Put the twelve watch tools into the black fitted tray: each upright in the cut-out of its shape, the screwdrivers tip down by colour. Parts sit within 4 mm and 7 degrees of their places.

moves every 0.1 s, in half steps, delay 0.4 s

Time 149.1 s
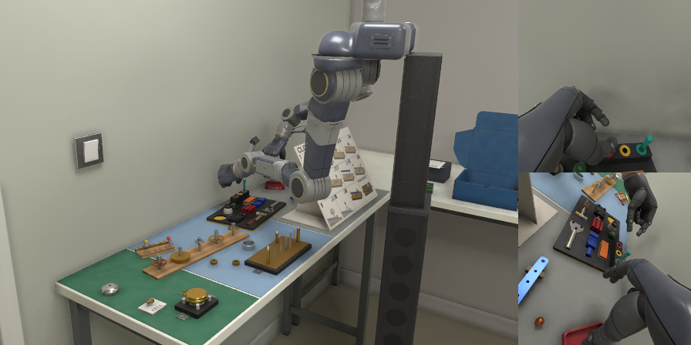C517 R518647717500600500436500423095t515492624i524602625m506602625r490540566l479539559e596560717 L475642672514571569597506475009t515470624i515436625m506456574r490460566l478461559e536609563

L441506412482482500500
L444506410482482500500
L448506409480482500500
L454506408478480499500
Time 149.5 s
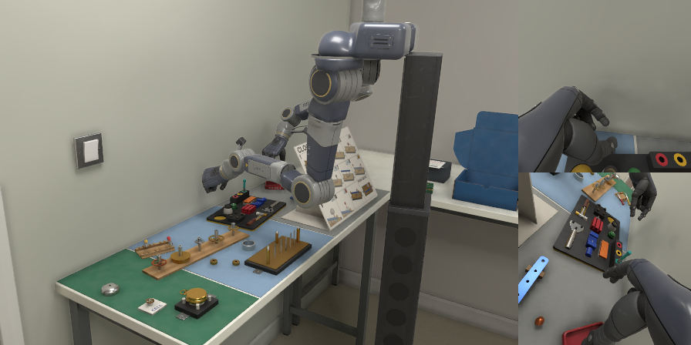C517 R518647717500600500436500423095t515492624i524602625m506602625r490540566l479539559e596560717 L461642653505579561599505485009t515470624i515436625m506456574r490460566l478461559e538610559

L455506406478480497500
L450506407478480495500
L443506412478482495500
L438508417480484496500
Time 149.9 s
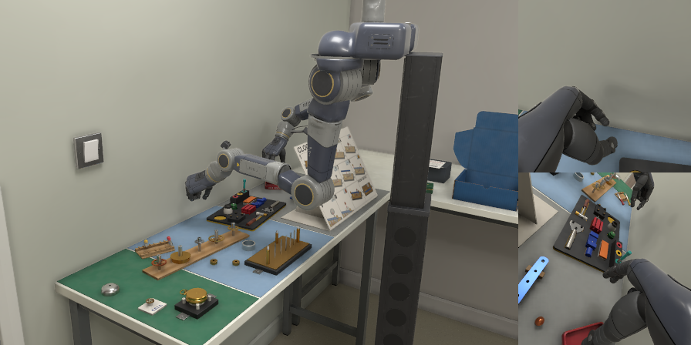C517 R517647717500600500436500423095t515492624i524602625m506602625r490540566l479539559e596560717 L449644633498587549600503498009t515470624i515436625m506456574r490460566l478461559e537610557

L433506420484484497500
L429510423486486497500
L428516427486488497500
L438526437488490497500
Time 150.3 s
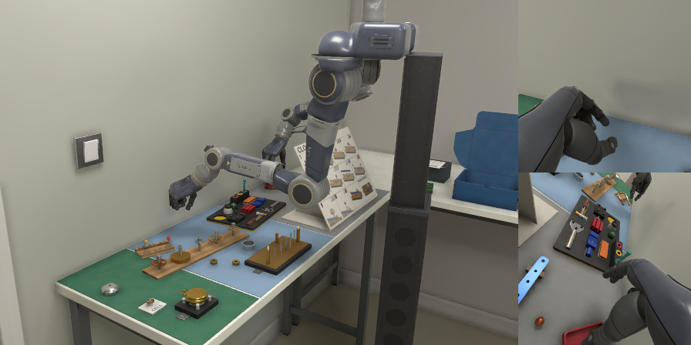C517 R518647717500600500436500423095t515492624i524602625m506602625r490540566l479539559e596560717 L437646613494594533599501513009t515470624i515436625m506456574r490460566l478461559e534609559

L451536451490492498500
L472538469494494499500
L489532485
L499518494
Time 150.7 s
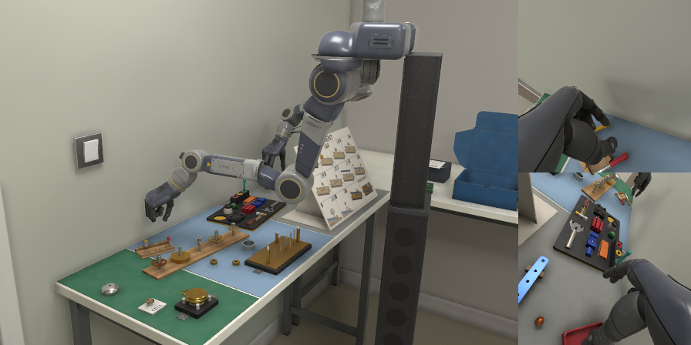C517 R517647717500600500436500423095t515492624i524602625m506602625r490540566l479539559e596560717 L419650594495598521597500524009t515470624i515436625m506456574r490460566l478461559e521605563

hold
hold
hold
L500512498502498500500
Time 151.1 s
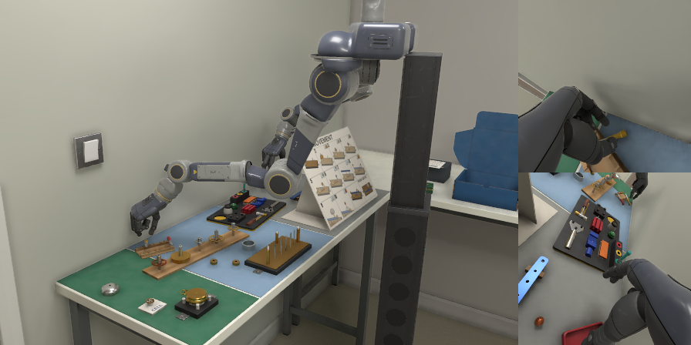C517 R517647717500600500436500423095t515492624i524602625m506602625r490540566l479539559e596560717 L414658588495598517596500527009t515470624i515436625m506456574r490460566l478461559e517604563

L501526496
L501528496502498500500
L502522498
L502512498
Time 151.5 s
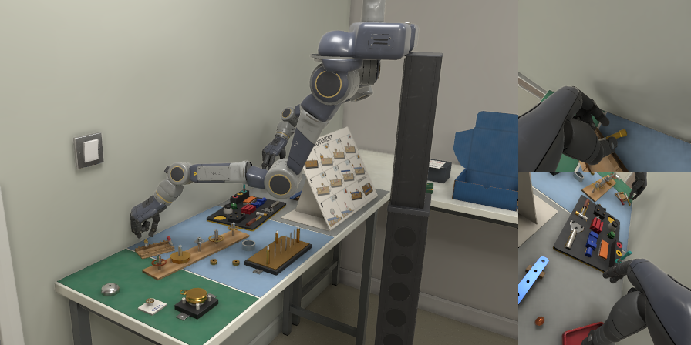C517 R518647717500600500436500423095t515492624i524602625m506602625r490540566l479539559e596560717 L414658588495598517596500527009t515470624i515436625m506456574r490460566l478461559e518604563

hold
hold
Lt500497500i501504500
Lt500496500i501505500
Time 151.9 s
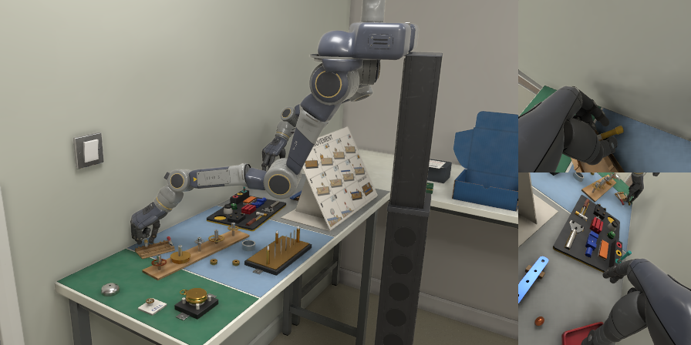C517 R517647717500600500436500423095t515492624i524602625m506602625r490540566l479539559e596560717 L414664588495598518596500529009t515470624i515436625m506456574r490460566l478461559e517604563

Li500505500
Lt500497500i500505500
Lt499497500i500505500
Lt500497500i501506500
Lt500496500i501506499
